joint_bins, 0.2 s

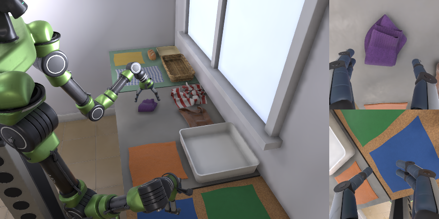R joints 32 8 122 59 -105 115, 506 -332 153, 32 12 -94, -47 -84 -27, 53, tips 0 -35 145, 12 35 146, -12 34 146. L joints 34 17 102 28 -89 140, 534 466 77, 0 0 -100, 97 -23 0, 126, tips 0 74 146, 12 -73 147, -12 -73 147. Torso joints 552. Base. Camera 338 -842 975, 19 78 -60, 97 -24 -1

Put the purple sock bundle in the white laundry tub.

128 128 128 128 128 128 107 128 128 128 128 128 128 128 128 128 128 124 118 128 140 121 255 128 128 128 128 128 128 128 128 128 128 128 128 128
